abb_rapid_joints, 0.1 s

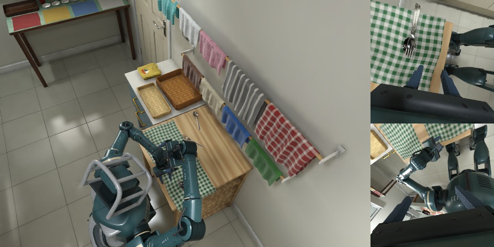R joints 144 13 -102 80 -10 85 -102, 289 71 440, -33 44 -84, -23 -90 -38, 110. L joints 60 56 -66 136 82 -81 -15, 313 121 60, 1 -35 -94, -100 1 -1, 44. Torso joints 297. Base. Camera 72 -460 1510, 30 50 -81, 88 -48 3
T_ROB_R: MoveAbsJ [144.4,13.4,-101.7,80.3,-9.6,84.5,-102.4], vmax, fine, tool0;
T_ROB_R: g_MoveTo 110.0;
T_ROB_L: MoveAbsJ [59.8,55.6,-65.8,136.0,81.8,-81.1,-14.8], vmax, fine, tool0;
T_ROB_L: g_MoveTo 44.3;
Set_torso [297.0];
Set_base [0.0,0.0,0.0];

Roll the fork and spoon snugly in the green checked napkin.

T_ROB_R: MoveAbsJ [136.8,15.3,-98.3,86.3,-4.6,71.7,-95.3], vmax, fine, tool0;
Set_base [0.2,0.1,0.0];
